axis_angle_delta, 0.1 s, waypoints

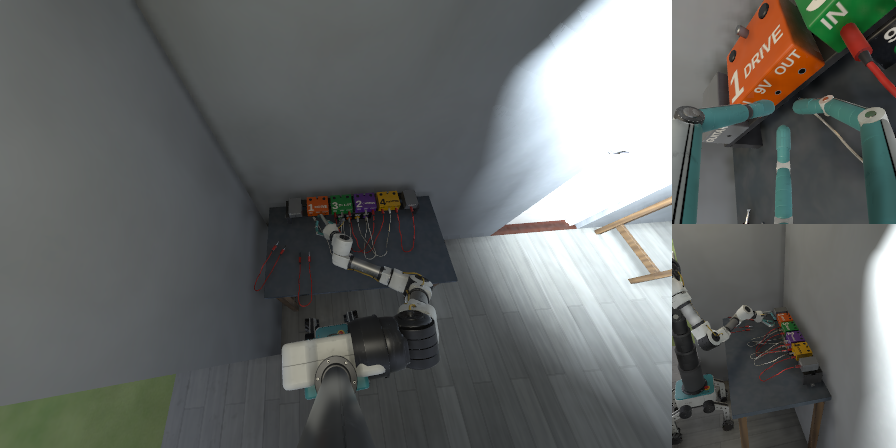R 655 -15 105, 79 30 -53, -49 -19 -85, 23, tips 0 -18 200, 15 8 200, -16 8 200. Base. Camera 40 -16 1188, 47 -7 -88, -15 -99 0

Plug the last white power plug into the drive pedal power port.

position: -0.1 0.5 -6.1; rotation: 0.73 -0.48 0.48 0.2; gripper: 2.3; thumb: 0.0 0.0 0.0; index: 0.0 0.1 0.1; middle: 0.0 0.1 0.0
base: 0.0 0.0 0.0
